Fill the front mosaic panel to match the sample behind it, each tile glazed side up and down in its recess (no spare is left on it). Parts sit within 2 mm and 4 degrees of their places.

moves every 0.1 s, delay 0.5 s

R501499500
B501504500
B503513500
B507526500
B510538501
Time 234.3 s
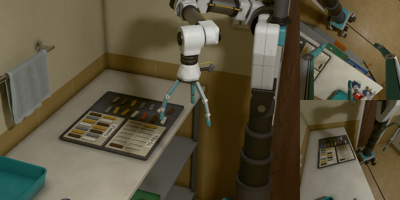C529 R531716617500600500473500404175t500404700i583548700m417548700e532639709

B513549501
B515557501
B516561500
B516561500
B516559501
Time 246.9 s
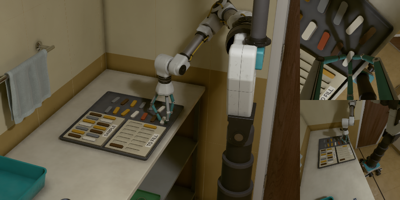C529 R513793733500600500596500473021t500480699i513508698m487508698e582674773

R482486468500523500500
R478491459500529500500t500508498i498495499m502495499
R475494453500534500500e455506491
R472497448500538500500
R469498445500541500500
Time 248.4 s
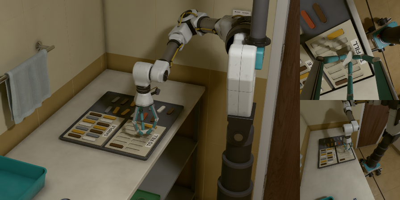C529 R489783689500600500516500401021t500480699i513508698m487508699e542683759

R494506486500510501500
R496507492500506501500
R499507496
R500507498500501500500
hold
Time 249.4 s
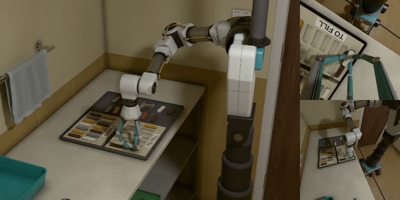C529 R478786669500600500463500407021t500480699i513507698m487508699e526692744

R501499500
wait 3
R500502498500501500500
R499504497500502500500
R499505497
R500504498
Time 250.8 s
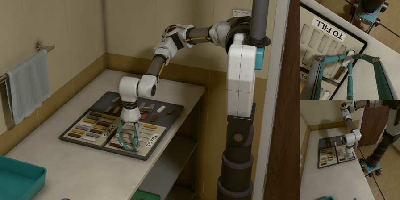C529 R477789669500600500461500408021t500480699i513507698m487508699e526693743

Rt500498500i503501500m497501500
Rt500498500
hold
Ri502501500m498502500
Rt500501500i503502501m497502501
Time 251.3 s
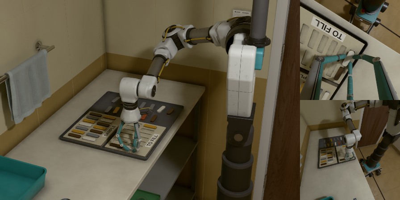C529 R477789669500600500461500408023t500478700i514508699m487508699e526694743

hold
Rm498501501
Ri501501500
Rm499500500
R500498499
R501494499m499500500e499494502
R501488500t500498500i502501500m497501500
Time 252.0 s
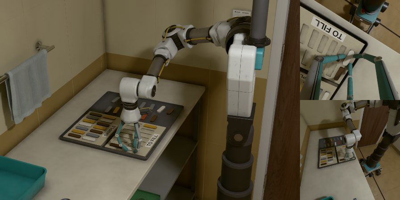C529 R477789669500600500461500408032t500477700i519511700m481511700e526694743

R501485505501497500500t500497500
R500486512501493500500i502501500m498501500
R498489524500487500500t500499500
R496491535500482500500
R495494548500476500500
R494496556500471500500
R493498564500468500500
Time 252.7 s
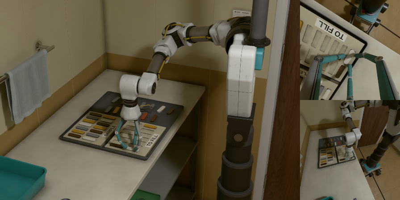C529 R477786670500600500463500407037t500475700i521512699m478512700e526691744

R493498568500465500500e529481524
R492498571501464500500e527481521
R492498571501463500500e525483518
R492499570501464500500
R493499568501465500500
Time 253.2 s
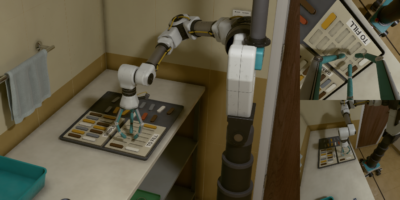C529 R475783689500600500495500400038t500474700i522513699m478512700e534685752

R494499563501467500500
R495498558500469500500
R495498550500473500500
R495498544501477501500
R496501534501482501500e501498501
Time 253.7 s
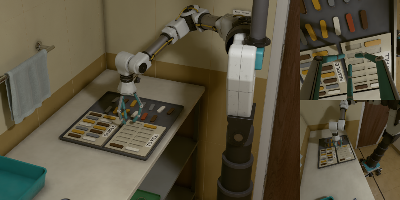C529 R471783720500600500547500412038t500474700i522513699m478512700e545678762

R497502526501486500500
R499505517501490500500
R499506510
R500508503500497500500
R500507500
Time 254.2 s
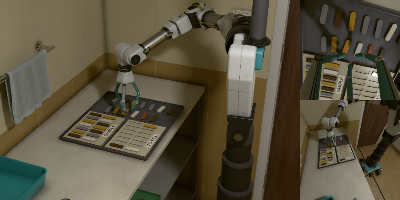C529 R469783743500600499578499437038t500474700i522513699m478512700e551676765

hold
hold
R501499499
hold
R501499499
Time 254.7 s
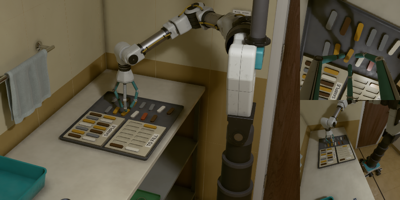C529 R467786751500600500586500449038t500474700i522513699m478512700e551676765

R501500499
R501505499
R502510499501501501500t500503500i498498500m503499500
R501513499t500504499i496497499m505497499
R501512499t500507498i491495497m510495497
R501508499500500500500t500501500i499500500m502499500
Rm498501501
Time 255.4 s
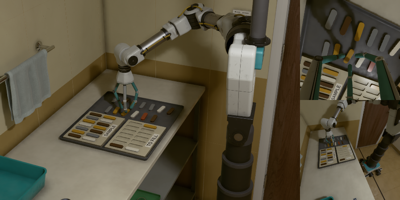C529 R467788751500600500586500449038t500474700i522513699m478512700e551677764

Ri504502502m495502502
Rt500498501i500500501m499499501
Ri497498501m501499501
Rt500500501i501500500m499500500
Rt500505499i495497499m505497499
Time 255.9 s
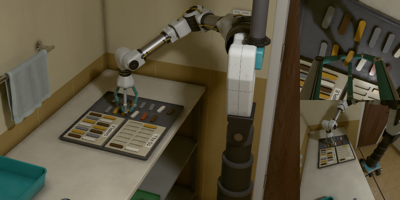C529 R468793751500600500586500449025t500479698i516509698m485509698e550679764

Rt500509498i491495497m509495497
hold
Ri495496498
Rt500508498i498497500m503495499
Ri499497500m502495499
Ri499496499m501494499
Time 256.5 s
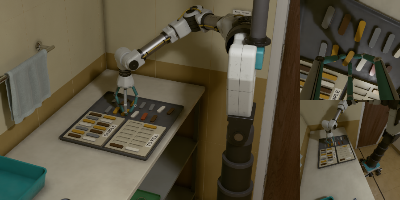C529 R467793751500600500586501449027t500479700i517510699m485509699e550679764

R502499498
R501493499
R501485498499501500500
R499478492500505500500
R500477483500510500500i500495500m502494499
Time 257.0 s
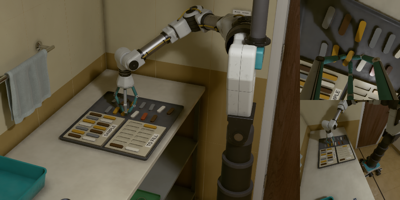C529 R467793751499600501586501449019t500480699i511508698m490508698e550679764

R498481467500518500500e493494498
R497485455500526500500e490496496
R496490441500534499500e484500492
R496494433500540499500e480504489
R496496427500543500500i500495499m501494499e474507485
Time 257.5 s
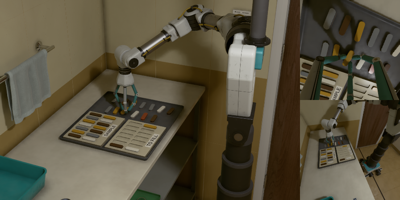C529 R467789751499600500585500447019t500480699i511508698m489507698e551678764

R496498425500545500500
R496499426499544500500
R496499429499543500500
R496499436499539500500
R497499443500535500500e476510479
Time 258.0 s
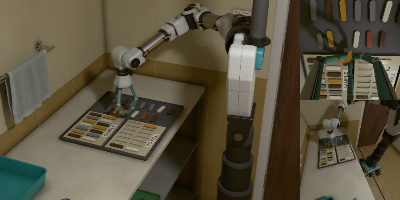C529 R466783731500600500557500418019t500480699i512507698m489507698e546676762

R498501453500529500500
R499502463500523500500
R499505475499515500500
R500507485499509500500
R500508492
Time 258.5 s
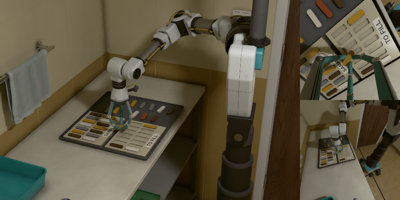C529 R464783700500600500495500400019t500479699i512507698m489507698e533682753

R500508497500502501500
hold
R501502499
hold
hold
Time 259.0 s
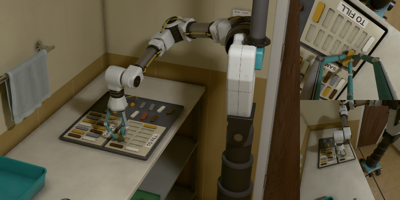C529 R463785684500600500464500407019t500479699i512507698m489507698e526686746

R500501498501501500500
R500503497501502500500
R500504497
R500504498
R501502499500501500500
R501501499t500506498i501497499m501495499
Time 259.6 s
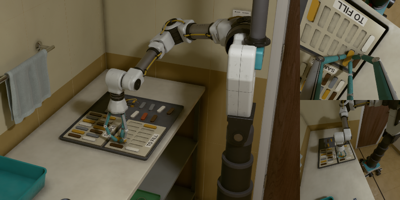C529 R463787684499600499462499408019t500479699i512507698m489507698e526687745

Rt500502500i500499500m500498500
Rt500499500i501500500m499500500
Rt500499500i501501500m499501500
Rt500498500i502501500m498501500
Rt500498500i503501500m497501500
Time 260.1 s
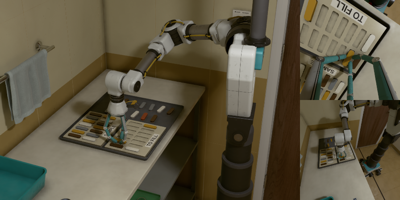C529 R463789683500600500460500408019t500479699i512507698m489507698e526688744

Rt500497500i503501500m497501500
Rt500497500
hold
Rt500500499
Rt500501500
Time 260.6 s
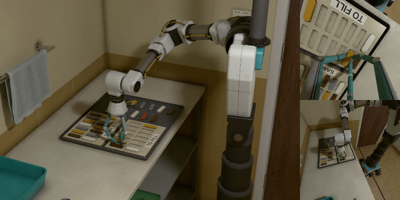C529 R463789683500600500460500409022t500477699i513508698m488508699e526688744

Ri502501500m497502500
Rt500502501i503502501m496502501
Rt500502500i503502501m496502501
R501498499m497501501
R501494499i503502501m497501500
R501488499t500498500i505503501m495502500
R502485504500497500500t500497500m497502500
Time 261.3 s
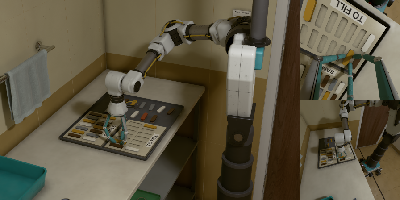C529 R463790683500600500460500409029t500475699i516509698m485510699e526688744

R504485510500493500500i502501500
R507488521500488500500
R511491531500482500500e519487520
R514494541500476500500e525485524
R516496550500472500500
R519498557501468500500
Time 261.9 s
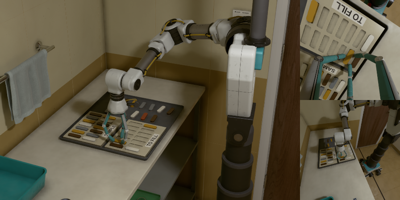C529 R463787684500600500460500408038t500475699i522513700m478512699e526687745

R520498562501465500500
R521499565501463500500
R522499566500462499500
R522499566500462499500e539486520
R522498566500462500500
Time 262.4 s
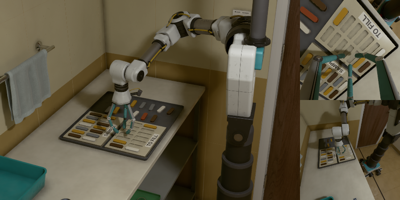C529 R467783699500600500488500401039t500474699i522513700m478513699e535681754

R520498563501463500500
R520498560501465500500
R518498555501468500500
R516498550500471500500
R514498543500475500500
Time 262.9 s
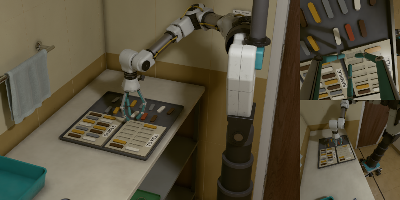C529 R476783728500600500542500409039t500474699i522513700m478513699e553676765

R512499537501478500500
R510501529501483500500e508498502
R508503522501487500500e504499501
R505505514500491500500e501499500
R504506507
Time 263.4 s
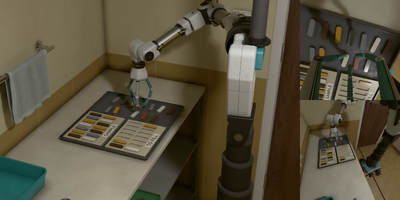C529 R484783754500600500581500442039t500474699i522513700m478513699e567673771

R503507503500497500500
R502507500501499500500
R501505499
hold
hold
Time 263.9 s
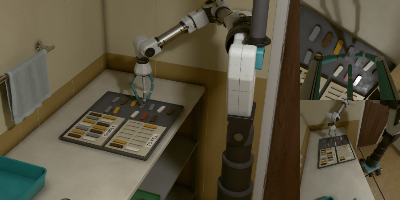C529 R488784767500600500594500465039t500474699i522513700m478513699e572672772

hold
hold
hold
R500498499
hold
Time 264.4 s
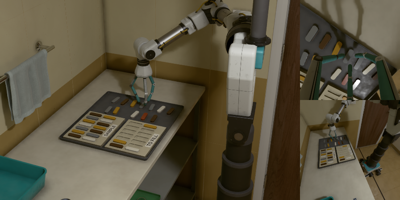C529 R489787769500600500594500467039t500474699i522513700m478513699e571673772

R500498498
R500498498
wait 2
R501504499
R501510498t500502500i498499500m502499500
R501514498t500503499i496498499m503498499
R501513498t500507498i491495497m509495497
R501508499t500501500i499500500m500499500
Rt500503500i496498500m504498500
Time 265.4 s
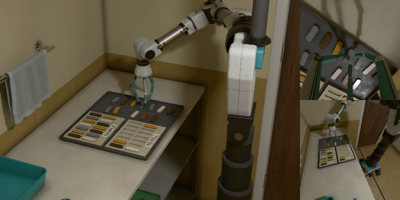C529 R488787768500600500594500467039t500474699i522513700m478513699e571673772

Rt500504499i496497499m504497499
Rt500506499i493495498m507496498
Rt500506499i494496498m506496498
Ri496497499m504497499
Ri496497499
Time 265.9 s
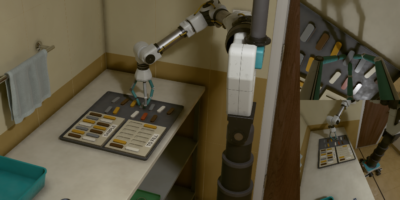C529 R488793768500600500594500467028t500478699i517510698m483510698e569675771

Rt500506498i497496499m503496499
hold
hold
R501491499
R500484498
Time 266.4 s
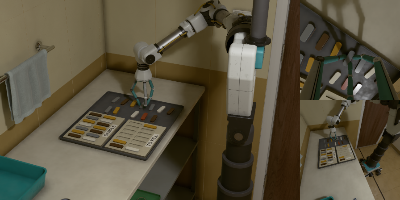C529 R488793768500600500594500467022t500480699i513509698m487509698e569675771

R500478493500503500500
R499477486500506500500t500506499i497495499m503495499
R498481475500512500500
R497485464500518500500
R496491452500524500500e490500498
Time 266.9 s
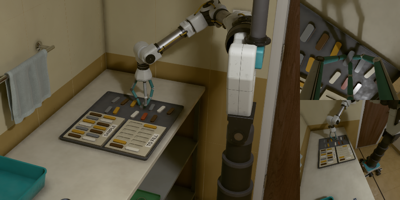C529 R488792768500600500594500467021t500481698i513509698m487509698e570675771

R495494443500528500500e486501497
R495497436500531500500t500507498i498495499m502495499e480504495
R494497431499534500500e476507493
R494499427499537500500e472509491
R494499425499538500500e470511489
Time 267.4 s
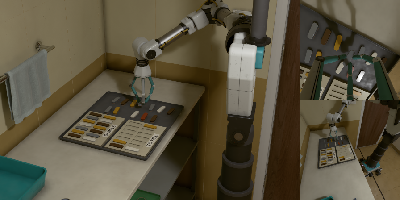C529 R487784759500600500588500452021t500480699i513508698m487508698e571673772

R494499425500538500500e466513486
R494498426500538500500e464515483
R495499429500537500500e463515481
R495499432499535500500e464515479
R495499438499532500500
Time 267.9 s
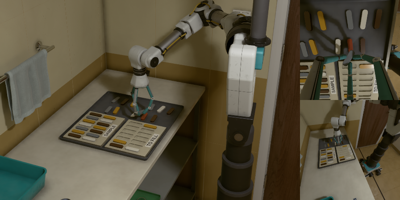C529 R485783734500600500559500419021t500480699i513508698m487508698e562674769

R495499443499529500500
R496499451500525500500i499495499m501495499
R497499458500521500500
R498501467500517500500
R499503474500513500500
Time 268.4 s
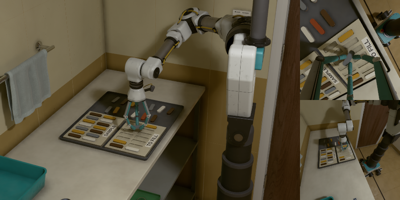C529 R482783699500600500501500400021t500480699i513508698m487508698e545681761

R499505483500509501500
R500507489500505501500
R500508495
R501508497
R500505499
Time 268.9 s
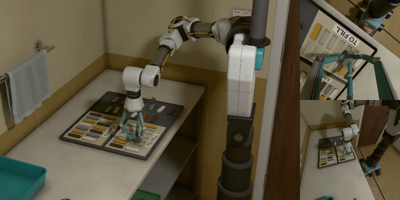C529 R481783681500600500469500405021t500480699i513508698m486508698e533687752

R501502499500500500500
hold
hold
hold
R500501499
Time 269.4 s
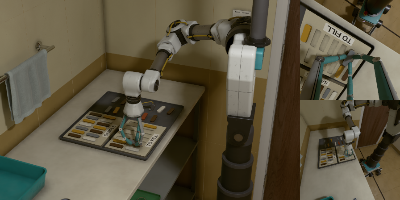C529 R480787676500600500461500408021t500480699i513508698m486508698e531690749

R500503499
R500504499
R501504499
hold
R501501499t500505499i499496500m501496500
Rt500502500i500499500m500499500
Rt500499500i501500500m499500500
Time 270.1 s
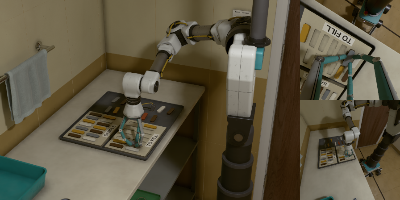C529 R480788676500600500461500408021t500480699i513508698m486508698e531691748

Rt500499500i501501500m499501500
Rt500498500i502501500m498501500
hold
hold
Ri503501500m497501500
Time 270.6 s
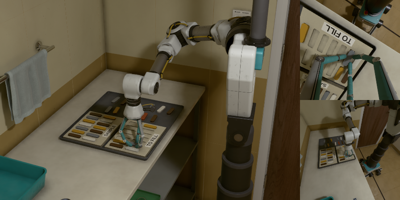C529 R480789676500600500461500408023t500479699i513508699m486508699e531692748

Ri504502501m497502501
Rm497502501
Rm498501501
hold
Ri501500500
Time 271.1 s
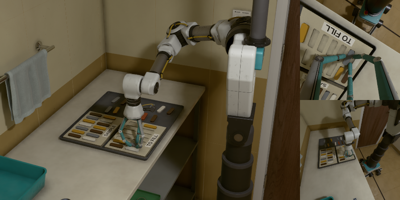C529 R480789676500600500461500408027t500477699i515510699m484509699e531692748

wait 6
R501494499
R501489500t500497500i502501500m497502500e500491503
R502485504500497500500i503502500
R504486510500493500500
R506488521500487500500i501501500
R508491532500482500500
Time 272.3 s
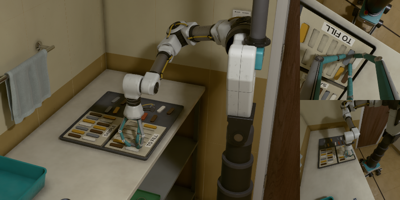C529 R480789676500600500461500408033t500477699i520511700m481511700e531692748

R511494543500476500500
R513496551501471499500
R516498559501467499500
R516498563500464500500
R516499567500462500500e547481525
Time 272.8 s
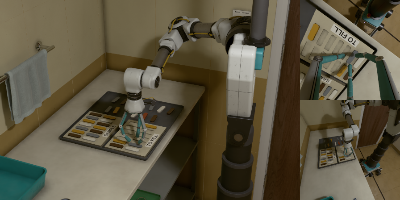C529 R481784681500600500471500404039t500474699i522513700m478513700e533687751

R517499568500461500500e547481522
R517498568501461500500e545483518
R517498567501461500500e544486515
R517498565501462500500
R515499562501464500500
